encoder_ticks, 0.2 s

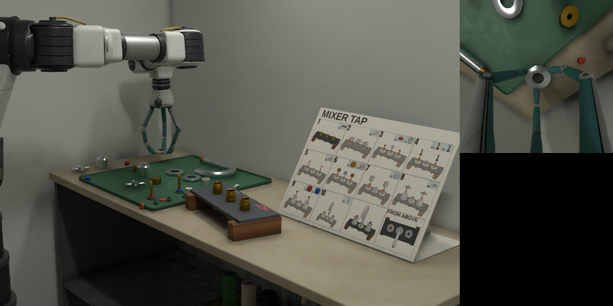R joints 87 53 -98 85 87 -79 -26, 636 -398 48, 1 -1 -100, 53 85 0, 51, tips 0 -28 199, 30 18 199, -28 17 199. Torso joints 369. Base. Camera -1572 -611 571, 97 0 -24, 0 -100 1
3039,2655,938,3015,3041,1155,1751,51,0,-28,199,30,18,199,-28,17,199,369,0,0,2048

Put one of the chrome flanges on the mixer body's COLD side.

3051,2782,930,3171,3033,1148,1736,36,0,-12,195,9,5,193,-7,4,193,370,0,0,2048
